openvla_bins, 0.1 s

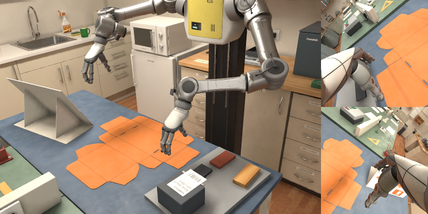R -290 -153 1368, 16 83 54, -67 49 -56, 104, tips 9 -10 133, 25 112 135, 6 113 135, -11 113 131. L 56 140 1158, 15 83 53, 67 -48 56, 104, tips 9 10 133, 25 -112 135, 6 -113 135, -11 -113 131. Base. Camera 1592, -6 -89 -45

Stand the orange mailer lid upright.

129 143 136 128 128 128 255 128 128 128 128 128 128 128 128 128 128 128 128 128 131 130 128 128 128 255 128 128 128 128 128 128 128 128 128 128 128 128 128 128 128
